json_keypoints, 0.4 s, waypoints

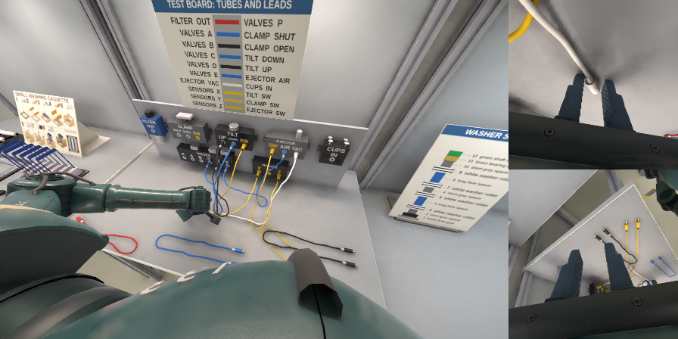R 260 -437 281, 19 34 -92, -88 47 -1, 28. L 392 351 16, 27 51 -81, -89 45 -1, 23. Base. Head 15 45. Camera 107 21 590, 68 18 -71, 26 -97 0
{"right": {"points": [237.0, -477.8, 391.8, 281.5, -448.3, 281.6, 238.9, -425.4, 281.2]}, "left": {"points": [359.1, 289.6, 113.4, 372.5, 361.0, 15.5, 410.6, 341.6, 15.9]}, "base": [0.0, 0.0, 0.000], "head": [0.262, 0.785]}

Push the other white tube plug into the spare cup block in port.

{"right": {"points": [237.6, -477.5, 391.7, 281.9, -448.0, 281.4, 239.4, -425.1, 281.0]}, "left": {"points": [360.8, 289.5, 111.8, 384.7, 355.2, 13.7, 402.9, 345.9, 14.0]}}
